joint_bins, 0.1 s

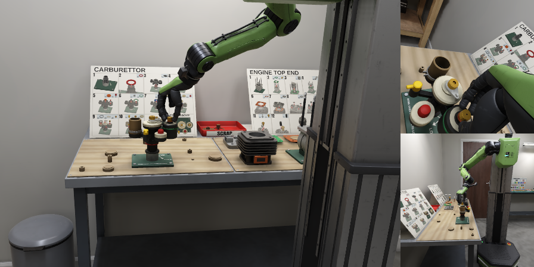R joints -41 53 119 -57 81, 291 -406 145, 0 -1 -100, 79 -61 1, 16, tips 12 30 123, 24 62 125, 6 61 124, -10 42 56. Torso joints 858. Base. Camera 220 719 414, -2 -96 -27, -100 1 4

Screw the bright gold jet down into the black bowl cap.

118 145 120 163 115 41 128 128 128 128 128 128 128 128 128 128 128 128 128 128 128 128
